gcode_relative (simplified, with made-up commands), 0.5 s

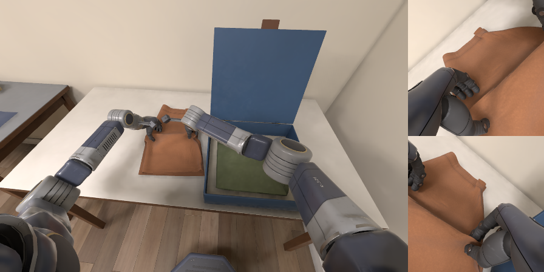R 634 120 864, 0 8 -100, 100 8 1, 2, tips 18 32 124, 21 50 125, 8 49 125, -13 47 121, -28 87 110. L 643 293 834, 1 -8 -100, -98 19 -3, 49, tips 15 -16 124, 21 -80 125, 4 -80 125, -12 -82 121, -27 -82 109. Base. Head 5 48. Camera 113 9 1442, 66 6 -75, 9 -100 0

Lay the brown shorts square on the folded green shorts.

T1 G91 G1 X0.0 Y0.0 Z0.0 A0.0 B0.0 C0.0 S0.0
T2 G91 G1 X1.4 Y-0.3 Z-13.8 A0.4 B0.1 C0.0 S53.9
